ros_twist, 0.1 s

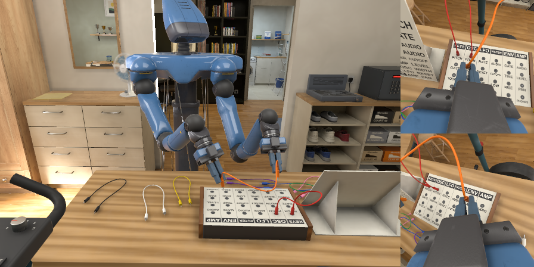R 690 165 996, 53 42 -74, 47 -87 -15, 10. L 618 386 997, 70 5 -71, -1 -100 -7, 10. Base. Camera 1498 93 1469, -94 0 -35, 0 100 1

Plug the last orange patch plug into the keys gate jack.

right_twist: {linear: {x: 0.005, y: 0.079, z: -0.198}, angular: {x: -0.44, y: -0.15, z: 0.45}}
right_gripper: {position: 0.000}
left_twist: {linear: {x: 0.011, y: 0.050, z: -0.020}, angular: {x: -0.23, y: 0.04, z: 0.15}}
left_gripper: {position: 0.000}
cmd_vel: {linear: {x: 0.000, y: 0.000}, angular: {z: 0.00}}
